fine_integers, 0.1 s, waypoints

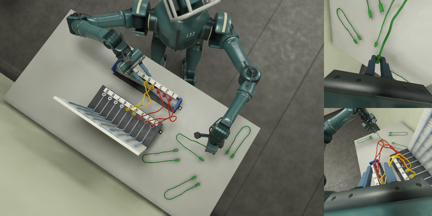R 407 -111 328, 45 65 -61, 82 -57 0, 34. L 665 252 159, 38 3 -92, -90 22 -37, 15. Base. Camera 639 10 1187, -13 -3 -99, -17 98 0
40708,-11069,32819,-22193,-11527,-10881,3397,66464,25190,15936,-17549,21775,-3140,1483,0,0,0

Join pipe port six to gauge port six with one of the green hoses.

40642,-11071,32828,-22161,-11543,-10847,3397,63687,22621,23143,-21460,19223,-6566,0,19,8,-2
